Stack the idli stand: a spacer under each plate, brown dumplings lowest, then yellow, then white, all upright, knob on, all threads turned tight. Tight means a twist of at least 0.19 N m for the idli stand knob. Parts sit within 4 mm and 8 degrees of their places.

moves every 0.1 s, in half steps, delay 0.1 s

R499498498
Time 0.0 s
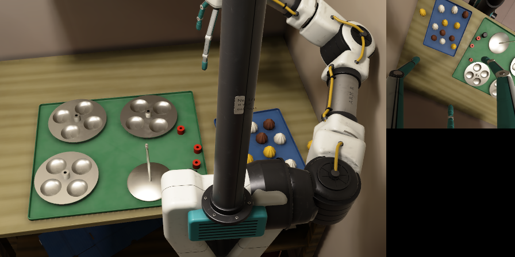C550 R518724514500600500400500491175t500404700i583548700m417548700e590690471

B499503500
B496511500
B491523500
B486534500
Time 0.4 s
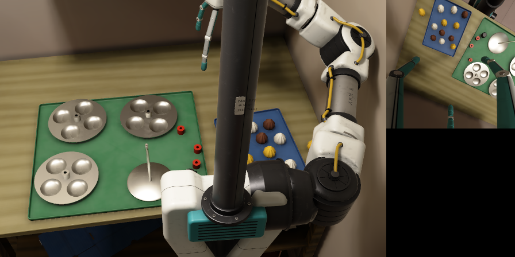C550 R517724513499600500400499491175t500404700i583548700m417548700e588690470

B483544500
B480552500
B478558499
B476561499
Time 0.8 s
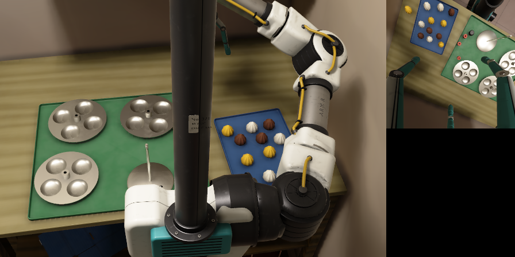C550 R497724503500600500400500491175t500404700i583548700m417548700e570689462

B475562500
B475561500
B477558500
B479553500
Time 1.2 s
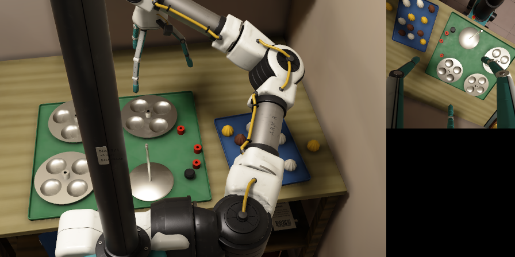C550 R474724492500600500400500491175t500404700i583548700m417548700e546690449

B482546500
B485538500
B489528500
B493517500
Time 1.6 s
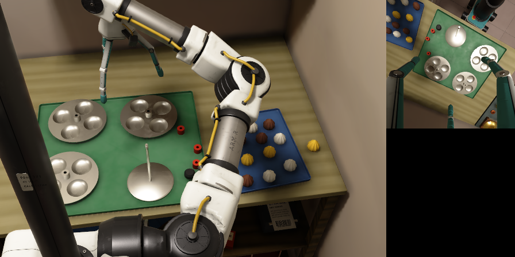C550 R454724482500600500400500491175t500404700i583548700m417548700e528690439

hold
hold
hold
hold
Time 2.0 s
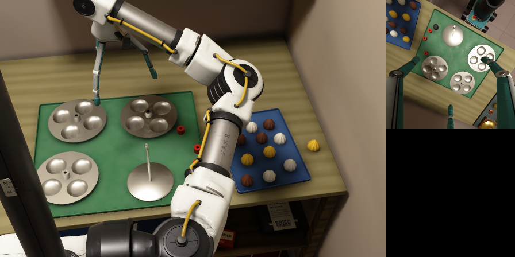C550 R452724481500600500400500491175t500404700i583548700m417548700e524690437

hold
hold
hold
hold
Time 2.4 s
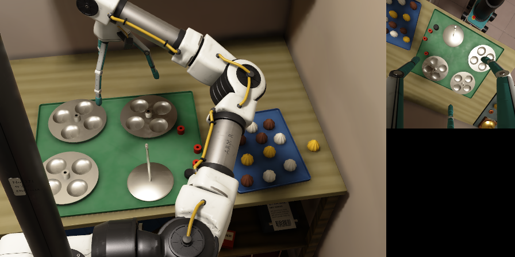C550 R452724481500600500400500491175t500404700i583548700m417548700e524690437

hold
hold
R517506492503514503500t500504500i497498500m503498500e534498490
R536516487504530507500t500509500i492495500m508495500e568490476
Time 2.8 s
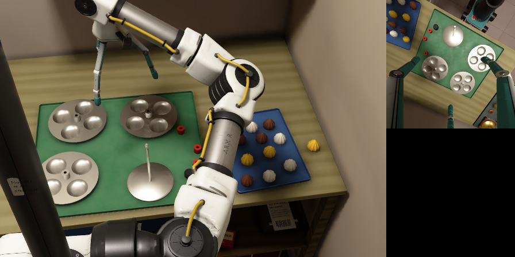C550 R452724481500600500400500492175t500404700i583548700m417548700e523690437

R567528480506542510500t500512500i490494500m510494500e610480456
R587538475507546512500t500511500i490495500m510495500e631472438
R602550470507548512500t500511500i490495500m510495500e640494428
R610558466507548514500t500511500i491495500m509495500e638518421
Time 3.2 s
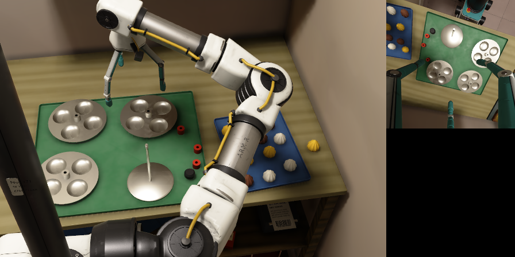C550 R462729478495600504401495514149t500419700i570541700m430541700e537687432

R609568462505548514500t500511500i491494500m509494500e630540417
R607572459505546512500t500511500i491494500m509494500
R601578453505546512500t500511500i490494500m510494500
R595582450507546512500t500511500i490495500m510495500
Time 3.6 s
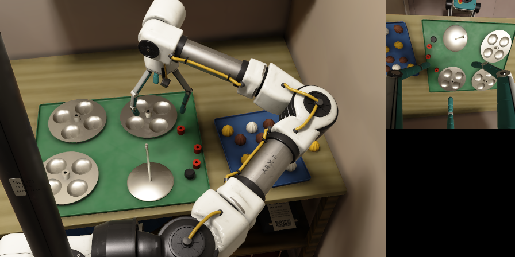C550 R480740473490599510409486539120t500434700i558533700m442533700e559691419

R590590446507548512500t500511500i490495500m510495500
R587594444507548512500t500511500i490494500m510494500
R579596442505548512500t500511500i490494500m510494500
R571596442505546512500t500512500i490494500m510494500
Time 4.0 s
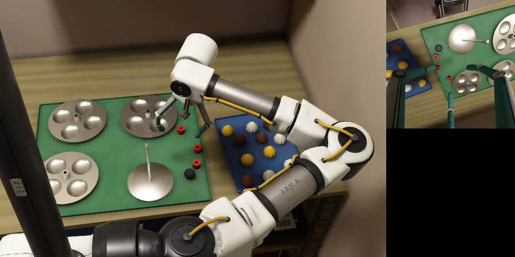C550 R495755465486598517424478561090t500449700i545526700m455526700e575699402

R554594441506546510500t500512500i490494500m510494500
R538590441508546510500t500512500i490494500m510494500
R518578447507548512500t500512500i489494500m511494500
R505562458507544512500t500513500i489494500m511494500
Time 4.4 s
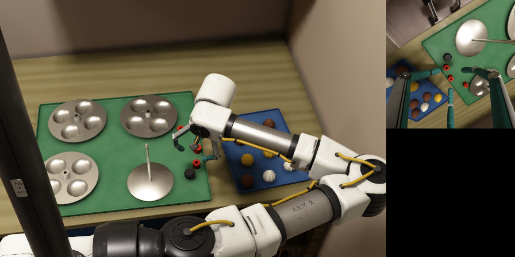C550 R503769458486596523441473576063t500464700i533519700m467519700e585704385

R497538472504532509500t500506500i490494500m510494500
Rt500505500i495497500m505497500
Rt500505499i496497499m504497499
Rt500513496i487492495m513492495
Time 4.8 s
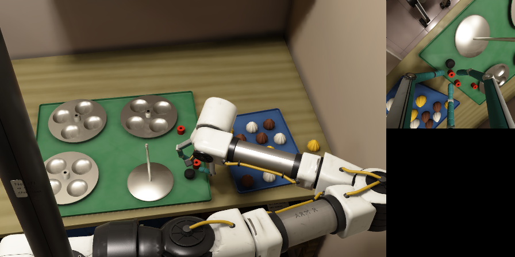C550 R504777453486595529459468585036t500476700i521512700m479512700e588706378

R497498497t500499500i499500500m501500500
Rt500495501
R496500507
R495502528
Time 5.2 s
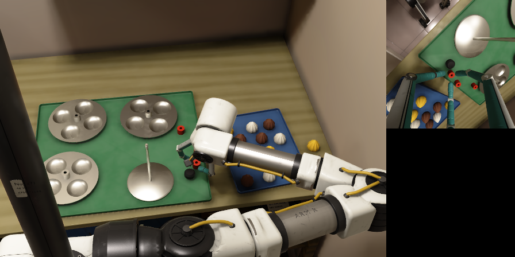C550 R504777453486595529460468586031t500477699i519511699m481511699e588706378

R496514540i501500500
R496530540
R497546528i498499500m502499500
R497556514t500505499i493496498m507496498
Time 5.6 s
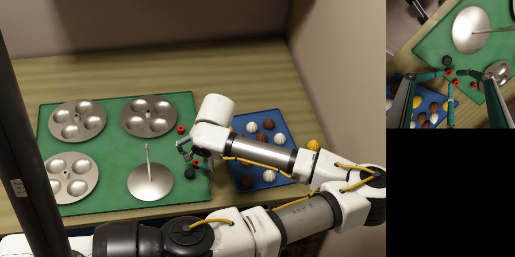C550 R503780459486595529459468586033t500477699i520511700m481512700e586708382

R499554504t500501500i499499500m501499500
R497544497t500502500i497498499m503498499
R499526498t500499501i503502501m497501501
Ri502501501
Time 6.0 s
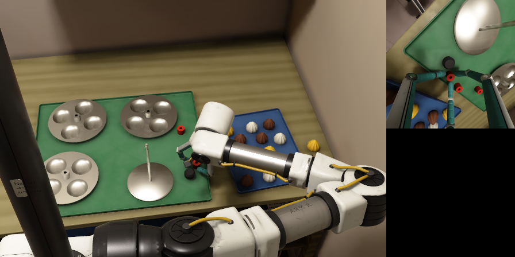C550 R503788460486595529459468586026t500479699i516509699m484509699e585711383

hold
R499500498
Rt500505500i495497500m504498500
hold
Rt500505500i495497500m504498500
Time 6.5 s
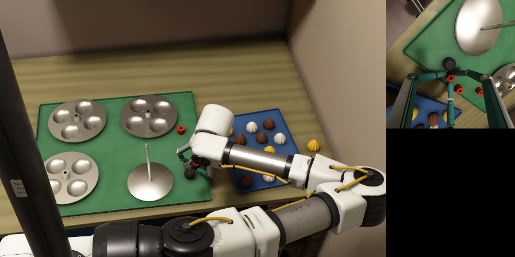C550 R503790460486595529459468585026t500480699i517510700m483510699e585711383

Rt500501500i499499500m501500500
Rt500505498i492496497m507496497
Rt500510496i486492494m514492494
Rt500514495i482489492m518490493
hold
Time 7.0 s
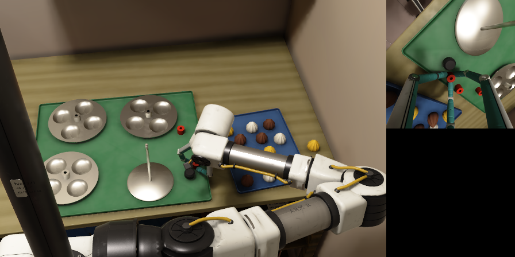C550 R503790460486595529459468585019t500484699i513508699m486508699e585712383

Rt500512496
hold
Ri482491493
hold
hold
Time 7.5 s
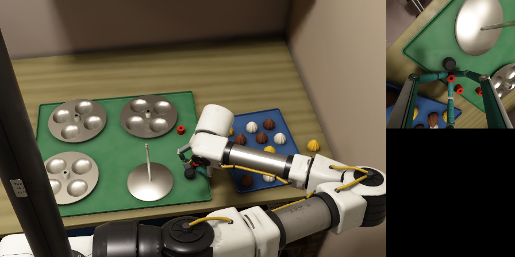C550 R503790460486595529459468585018t500485699i513507699m486508699e585712383

hold
hold
R495494497
hold
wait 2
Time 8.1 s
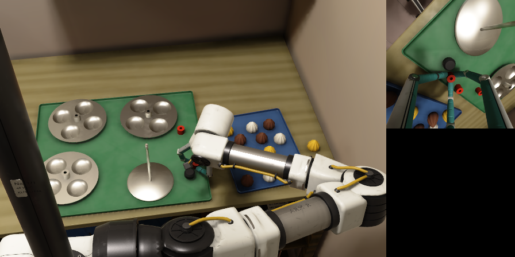C550 R503790460486595529459468585018t500485698i513508699m486508699e585711383

hold
R498478500500490498500
R494456499500480498500
R482428499500468498500
R466408497500460500500
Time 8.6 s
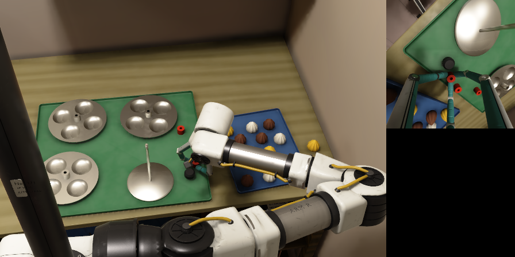C550 R503788460485595529456468584018t500485698i513508699m486508699e585711383

R451396490498454500500
R441386481498452500500e486464531
R438382470499452498500
R435380463499452498500
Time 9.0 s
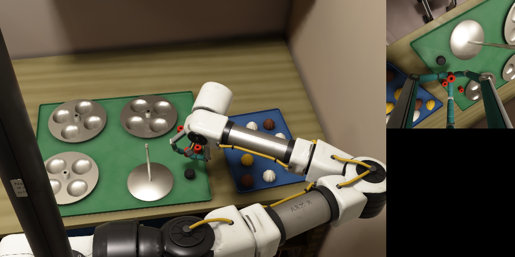C550 R496772459479595524437468571018t500485698i513508699m486508699e584707386

R430384460499452498500
R423388460499452498500
R419396463499454498500m518492494
R416408464498454500500
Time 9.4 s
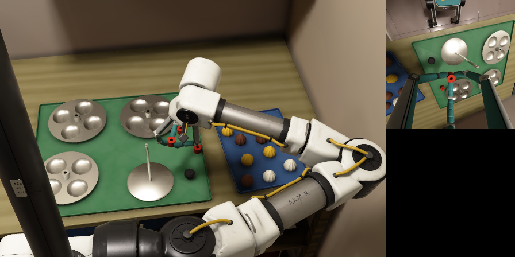C550 R485754453475595518420469552018t500485698i513508699m486508699e580701394

R427432469498456500500
R442460475498458500500e469482540
R465480485498472500500e482490522
R482492491498484500500e494492507
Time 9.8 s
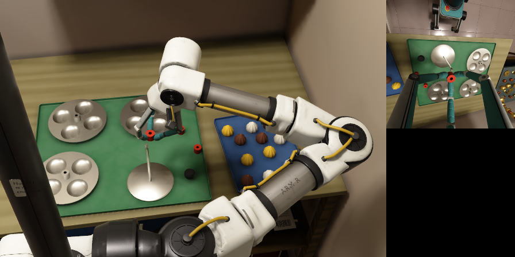C550 R473742447472595510410470531018t500485698i513508699m486508699e573696404

hold
hold
hold
hold
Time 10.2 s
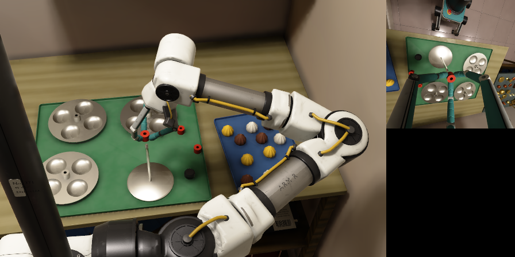C550 R471741446472596507408471524018t500485698i513508699m486508699e572695406

hold
R499510498
R500522498500500498500
R500530498
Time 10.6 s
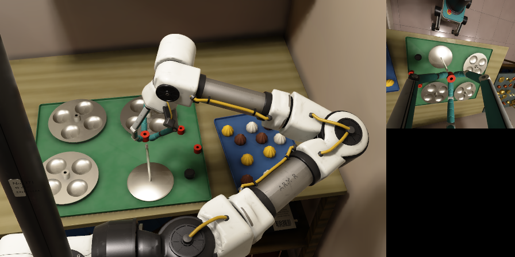C550 R471742446472596507408471525018t500485698i513508699m486508699e572695405

R500528498
R499524498
R499522498
R499514498
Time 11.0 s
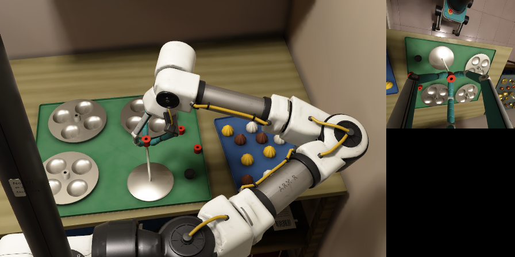C550 R471747446472596507407471524018t500485698i513508699m486508699e573697405

hold
hold
hold
R499518498
R499540498t500510497m518491493
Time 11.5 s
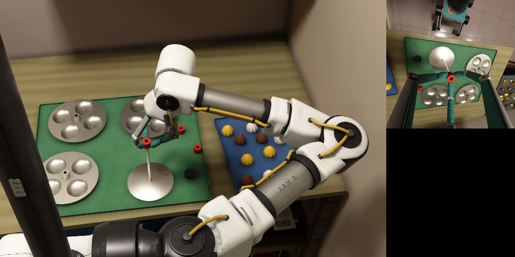C550 R471748446472596507407471524018t500485698i513508699m486508699e573698405

R499564498
R499576498
R499584496501500502500
R499586496
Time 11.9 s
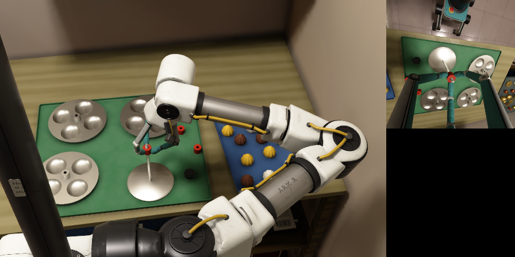C550 R471757446472596507407471524018t500485698i513508699m486508699e573702404

R499586496
R499586498
R499588498e505532489
R499586498
